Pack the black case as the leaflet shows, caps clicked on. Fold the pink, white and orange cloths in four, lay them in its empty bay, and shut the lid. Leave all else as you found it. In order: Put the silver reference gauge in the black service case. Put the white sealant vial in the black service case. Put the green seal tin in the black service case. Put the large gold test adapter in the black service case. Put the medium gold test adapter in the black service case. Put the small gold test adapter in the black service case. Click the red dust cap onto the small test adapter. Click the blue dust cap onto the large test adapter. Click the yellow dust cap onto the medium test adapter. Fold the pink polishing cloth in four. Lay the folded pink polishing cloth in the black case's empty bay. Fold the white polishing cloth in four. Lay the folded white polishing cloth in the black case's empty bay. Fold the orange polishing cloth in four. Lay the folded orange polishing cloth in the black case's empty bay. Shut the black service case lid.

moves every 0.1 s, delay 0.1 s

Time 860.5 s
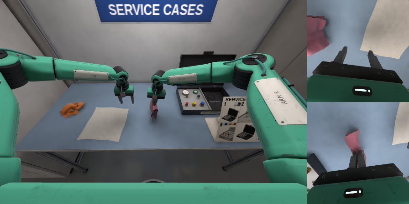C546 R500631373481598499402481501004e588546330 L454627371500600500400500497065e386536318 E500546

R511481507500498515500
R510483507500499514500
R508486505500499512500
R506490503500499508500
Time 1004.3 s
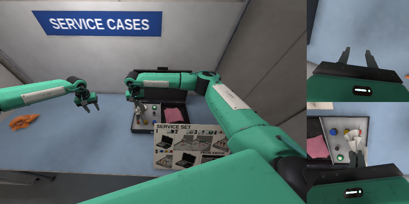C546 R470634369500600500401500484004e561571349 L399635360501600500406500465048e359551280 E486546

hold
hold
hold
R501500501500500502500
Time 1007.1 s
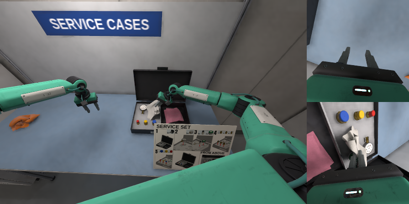C546 R505650384442582501418442502004e613591328 L399635360501600500406500465048e359551280 E486546

R523501498
R523501498
R523502498
R523503499
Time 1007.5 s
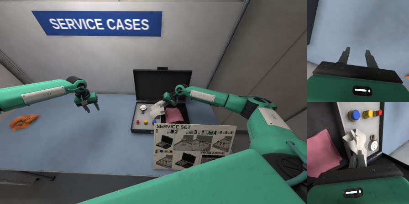C546 R514651383442581501419442501004e617590324 L399635360500600500406500465048e359551280 E486546

R523504499
R523504498
R522505498
R519506498
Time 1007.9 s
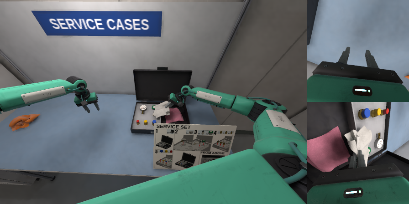C546 R526653383442582501419442502004e624589319 L399635360500600499406500465048e359551280 E486546

R516505499
R511503499
R507501499
R504500499
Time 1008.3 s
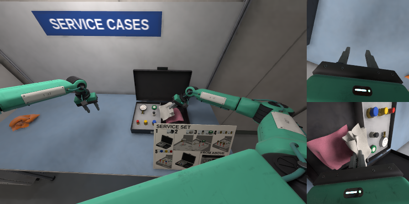C546 R532656383442582501418442501004e627589317 L398635360500600499406500465048e359551280 E486546

hold
hold
hold
hold
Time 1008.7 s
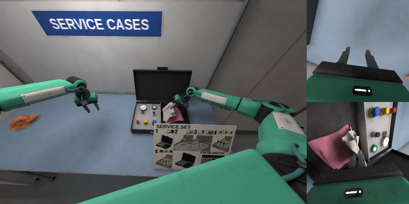C546 R533656383442582501418442502004e627589316 L398635360500600499406500465048e359551280 E486546

hold
R499498499
hold
R499499498
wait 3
R501500499
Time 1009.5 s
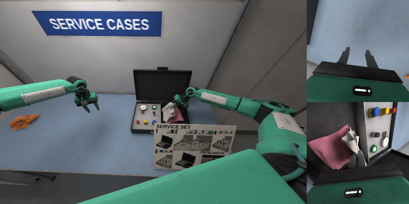C546 R532656383442582501418442502004e627589316 L399635360500600499406500465048e359551280 E486546

R503501499
R506502499500500501500
R509504499
R511506499e501500499
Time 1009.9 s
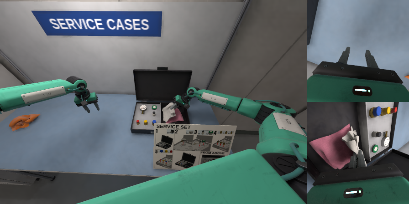C546 R534657383442581501419442502004e627589316 L399635360500600499406500465048e359551280 E486546

R512507498e502498499
R513507498e502500498
R513508498
R512509498
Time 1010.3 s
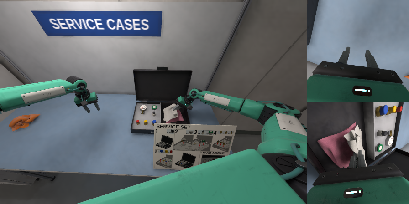C546 R540661383442581501419442502004e630588314 L398635360500600499406500465048e359551280 E486546

R511509498
R511509499
R510511499
R509512499
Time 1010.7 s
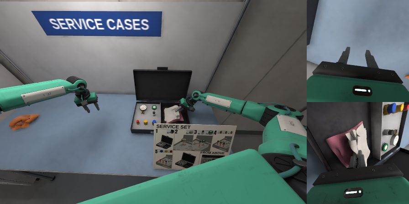C546 R545666383442581501419442502004e630589312 L398635360500600500406500465048e359551280 E486546

R507511499
R506511498
R504510498
R502506499
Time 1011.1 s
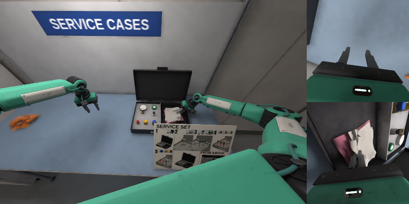C546 R548671383442581501419442501004e630591311 L398635360500600499406500465048e359551280 E486546

R501503499
R501501499
hold
hold
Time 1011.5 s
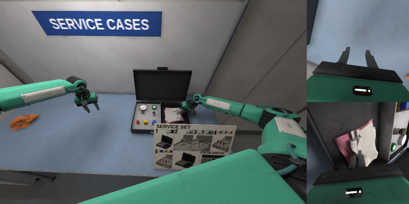C546 R549673383442581501419442502004e630592311 L398635360500600499406500465048e359551280 E486546

hold
R498498499500500500514
R497497499
R497497499
R497497499
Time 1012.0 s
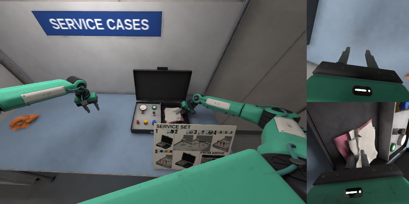C546 R548672383442581501419442502018e630592311 L398635360500600499406500465048e359551280 E486546

hold
R500498499
R503494498
R506489498
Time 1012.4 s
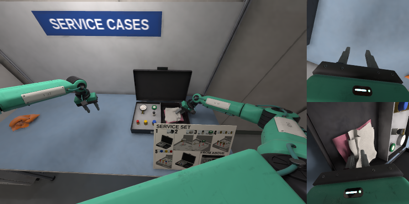C546 R548671383442581501419442502018e630591311 L398635360500600499406500465048e359551280 E486546

R508484499
R509481499
R509479499
R507479499
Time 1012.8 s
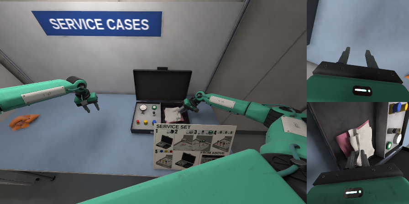C546 R551665383442581501419442502018e633588310 L398635360500600499406500465048e359551280 E486546

R505483499500500499500
R502487499500500497506
R500483499499500494500
R498477498499500491506
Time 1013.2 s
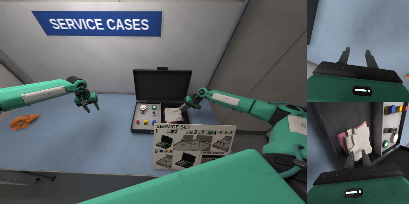C546 R553658383444583501417444502024e635585309 L398635360500600499406500465048e359551280 E486546

R494475497500499488500
R489476497500497486507
R485478497500497486500
R482480497501497486507
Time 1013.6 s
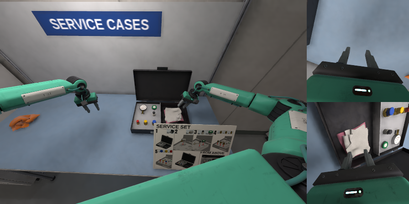C546 R550647382460592500408460500037e633580312 L398635360500600499406500465048e359551280 E486546

R482480497501496486500
R482480497500496487505e479491524
R484482496500497488500e479492522
R487484497500498489500
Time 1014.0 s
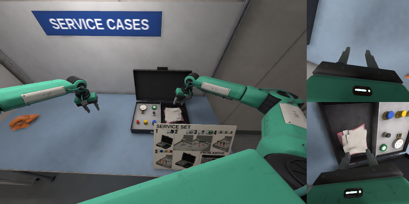C546 R543639381480598499402480495049e626577321 L398635360500600499406500465048e359551280 E486546

R491488497500498492500
R494493498500499496500
R497496498
hold
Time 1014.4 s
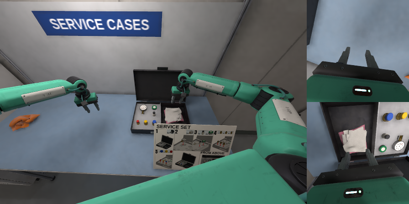C546 R539636381490599499401490493049e621576326 L399635360500600499406500465048e359551280 E486546

hold
hold
R499503499500500499500
R499507498500500499492
R498513496500501498500
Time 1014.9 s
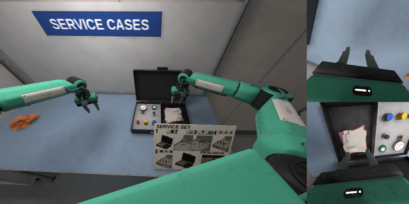C546 R539637380490600499401490492049e620576327 L398635360500600500406500465048e359551280 E486546

R497519494501502497484
R496524494501503497500
R495527493500503497490
R495529492500503497500
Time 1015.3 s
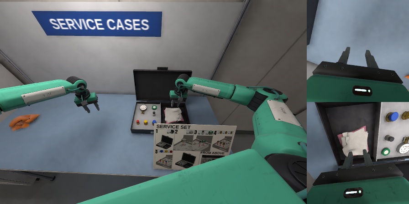C546 R537646378494600499400494496022e617580328 L399635360500600500406500465048e359551280 E486546

R495528493501503496492
R496529494501503496500
R497529495501503497500
R498529496
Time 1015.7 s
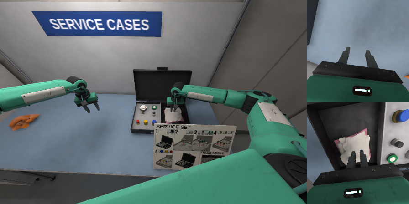C546 R535659376500600500400500501014e614586329 L399635360500600500406500465048e359551280 E486546

R499528497
R500527498
R500522499
R500515499
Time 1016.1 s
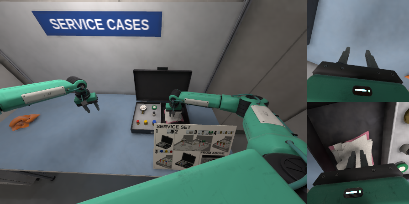C546 R535672375500600500400500502014e611591329 L399635360500600500406500465048e359551280 E486546

R500509499
hold
R500500499
hold
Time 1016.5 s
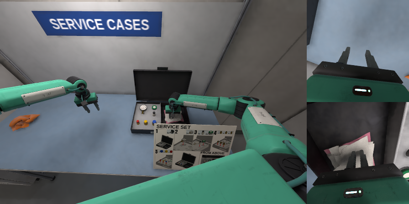C546 R535676375500600500400500501014e610592328 L399635360500600500406500465048e359551280 E486546

hold
hold
hold
R500500499
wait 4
R500500499
hold
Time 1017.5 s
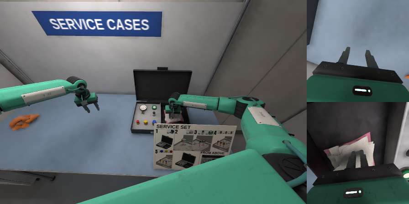C546 R535676375500600500400500501014e610592328 L399635360500600499406500465048e359551280 E486546

hold
R501500499500500500508
R502500499
R504500499500500500507
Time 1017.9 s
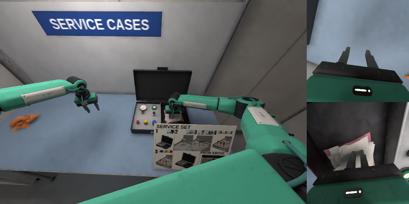C546 R535676375500600500400500501022e611592328 L399635360500600500406500465048e359551280 E486546

R505499498
R505500498500500500508
R504500499
R504500499500500500508
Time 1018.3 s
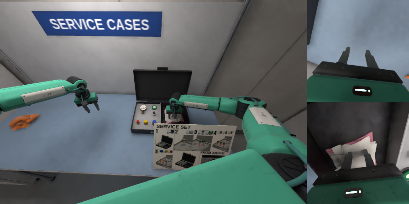C546 R537676375500600500400500501036e612592328 L399635360500600500406500465048e359551280 E486546

R505500499
R505500499500500500507
R504499499
R504500499500500500508
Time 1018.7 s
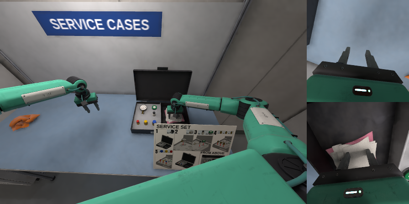C546 R538676375500600500400500501051e613592327 L399635360500600500406500465048e359551280 E486546

R505500499
R505500499500500500508
R505500499
R505500500500500500507
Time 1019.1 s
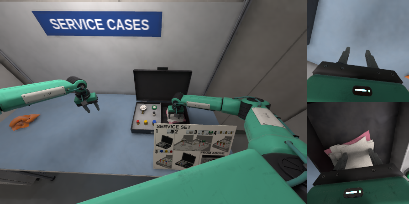C546 R540676375500600500400500501066e614591326 L399635360500600500406500465048e359551280 E486546

R504500500
R504499499501500500508
R504499499
R505500499500500500508
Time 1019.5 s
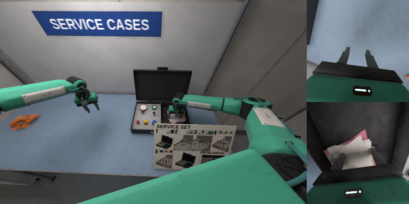C546 R542676375500600500400500501081e615591326 L399635360500600499406500465048e359551280 E486546

R505500499
R505500499500500500507
R504500499
R504500499
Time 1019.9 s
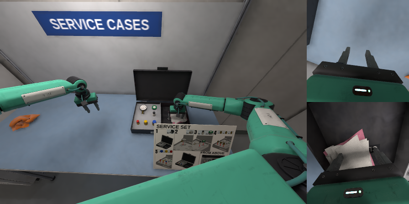C546 R544676375501600500400501501096e617590325 L399635360500600500406500465048e359551280 E486546

hold
hold
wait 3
R499499499
R497500499
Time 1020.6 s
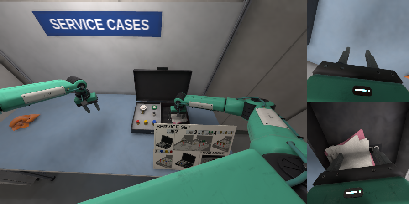C546 R545676375501600500400501501096e617590325 L399635360500600500406500465048e359551280 E486546

R495500499
R494500499
R493499500500500501497
R493499499
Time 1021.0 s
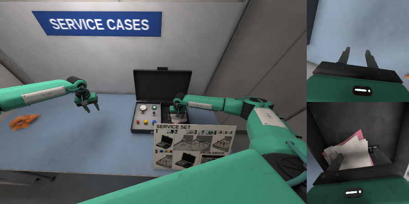C546 R543677375501600500400501501096e615591326 L399635360500600499406500465048e359551280 E486546

R493499499
R494500499
R494500499
R494500499
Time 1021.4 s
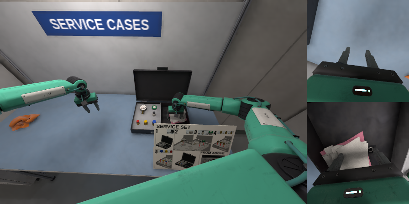C546 R540677375500600500400500501093e614591326 L399635360500600500406500465048e359551280 E486546

R494499499
R494499499
R493500499500500500497
R493500500
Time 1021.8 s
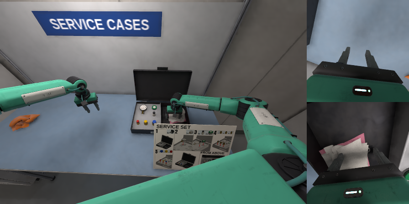C546 R538677375500600500400500501093e612592327 L399635360500600500406500465048e359551280 E486546

R494500500
R495500499
R494499499
R494500499
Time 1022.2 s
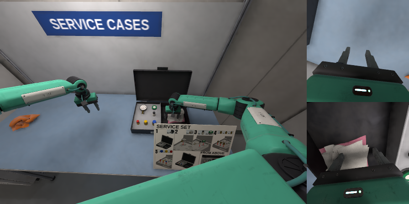C546 R535677375501600500400501501090e610593329 L399635360500600500406500465048e359551280 E486546

R494500499
R494500499
R494500499501500500497
R494500499501500500497
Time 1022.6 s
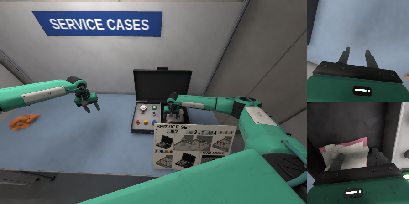C546 R532677375501600500400501502090e608593330 L399635360500600500406500465048e359551280 E486546

R495500499
R497500499500500501500
hold
hold
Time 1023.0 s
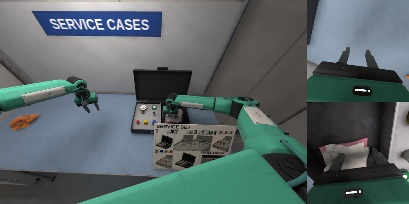C546 R530677375501600500400501501087e607594330 L399635360500600500406500465048e359551280 E486546

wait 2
R500497499
R500492499500500501497
R500486500
R501479500
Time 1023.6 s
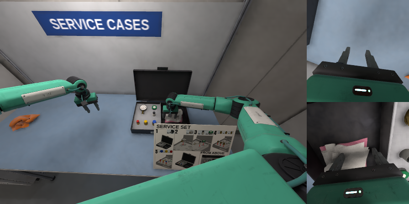C546 R530675375500600500400500501084e608592330 L399635360500600499406500465048e359551280 E486546

R501474500
R502471501500501500492
R503471502
R504471504500499500491
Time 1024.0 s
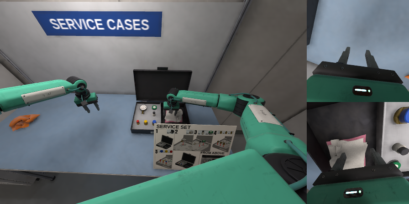C546 R531664376500600500400500502076e610588330 L399635360500600500406500465048e359551280 E486546

R506472506
R508472507500498500491
R509473507
R509474508500498500494
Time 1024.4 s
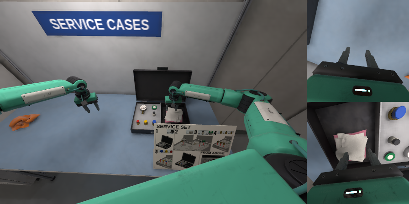C546 R533653379500600500400500500058e612583330 L399635360500600499406500465048e359551280 E486546

R508476508
R507479506499499500500
R505485504
R503491502500499500500
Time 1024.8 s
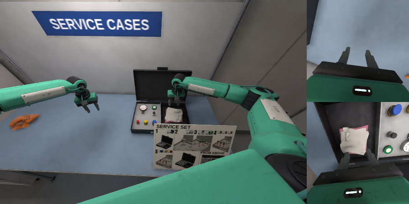C546 R537642383500600500400500498052e614579330 L399635360500600499406500465048e359551280 E486546

hold
R500498499500500500497
R500499499
hold
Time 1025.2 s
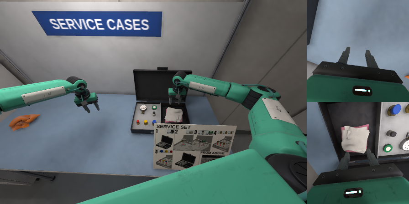C546 R537641383500600499400500497049e614578330 L399635360500600499406500465048e359551280 E486546

hold
hold
R500502497
R499506495501502499489
R498513493501503498500
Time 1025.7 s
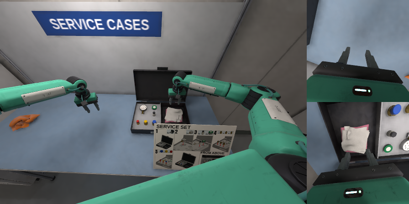C546 R537642382500600500400500498039e614579330 L399635360500600499406500465048e359551280 E486546

R496519490500504497487
R495525487500506496500
R495528486500506496488
R496529487500506496500
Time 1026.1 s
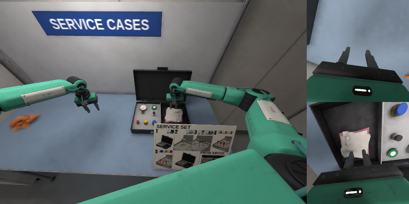C546 R535653378506600500400506506014e612583331 L399635360500600499406500465048e359551280 E486546

R497530488500506496500
R497530492500504498500
R498531495
R499528496
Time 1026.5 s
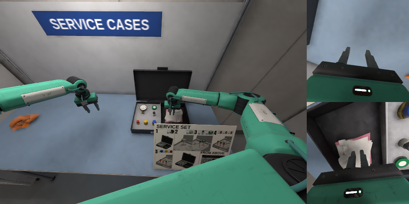C546 R534665375509600499401509512014e609588331 L399635360500600500406500465048e359551280 E486546

R500524498
R501516499
R501510499
hold
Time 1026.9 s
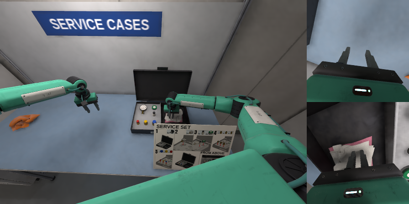C546 R534675374509600499401509512014e607592330 L399635360500600499406500465048e359551280 E486546

hold
R500499499
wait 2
R500500499
hold
R500500499
